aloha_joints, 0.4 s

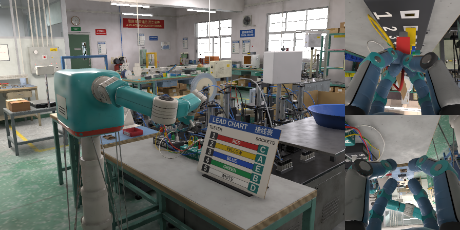R joints 24 78 -27 113 -63 73 74, 359 -300 244, -7 65 -76, -69 52 51, 25, tips 0 -19 123, 19 0 123, 0 19 123, -19 0 123. L joints 58 45 -69 56 -52 64 47, 548 220 120, -3 -70 -72, 69 50 -52, 0, tips 0 2 120, 6 0 122, 0 -9 121, -10 0 122. Torso joints 542. Base. Camera -445 -1545 628, 52 83 -21, 85 -53 -2
[1.018, 0.788, -1.196, 0.970, -0.913, 1.124, 0.827, 0.00, 0.000, 0.002, 0.120, 0.006, 0.000, 0.122, 0.000, -0.009, 0.121, -0.010, 0.000, 0.122, 0.425, 1.367, -0.465, 1.967, -1.100, 1.268, 1.287, 0.20, 0.000, -0.019, 0.123, 0.019, 0.000, 0.123, 0.000, 0.019, 0.123, -0.019, 0.000, 0.123, 0.542, 0.000, 0.000, 0.000]

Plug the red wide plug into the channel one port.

[1.009, 0.767, -1.198, 0.936, -0.917, 1.121, 0.805, 0.00, 0.000, -0.012, 0.110, -0.020, 0.000, 0.102, 0.000, 0.013, 0.105, 0.014, 0.000, 0.105, 0.425, 1.366, -0.465, 1.966, -1.099, 1.268, 1.287, 0.20, 0.000, -0.018, 0.123, 0.018, 0.000, 0.123, 0.000, 0.020, 0.123, -0.019, 0.000, 0.123, 0.542, 0.000, 0.000, 0.000]
